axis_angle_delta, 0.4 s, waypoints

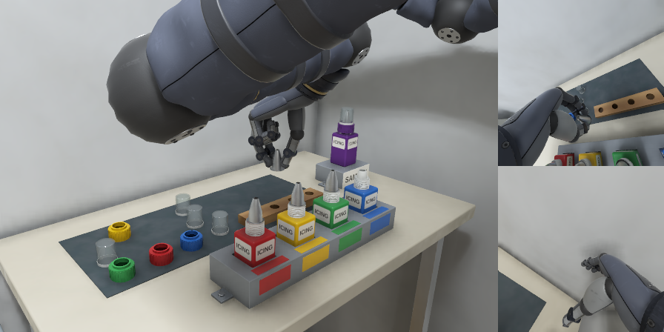R 681 -190 314, 0 0 -100, 100 0 0, 96, tips 15 -12 123, 21 106 124, 4 106 125, -13 107 122, -28 104 102. L 470 -4 142, 0 0 -100, -97 -24 0, 10, tips 15 -34 124, 24 -60 125, 6 -59 125, -10 -43 56, -22 -42 51. Camera 21 504 374, 67 -66 -34, -70 -72 0

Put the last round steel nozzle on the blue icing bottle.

right position: 0.0 0.0 0.0; rotation: 0.57 -0.73 -0.37 0.1
left position: -6.2 -9.1 0.4; rotation: 0.01 -0.02 -1.00 10.8; gripper: 0.0; thumb: 0.0 -1.1 -0.3; index: -0.2 0.4 -0.1; middle: 0.0 0.7 -0.3; ring: -0.1 0.0 0.0; little: 0.0 0.0 0.0
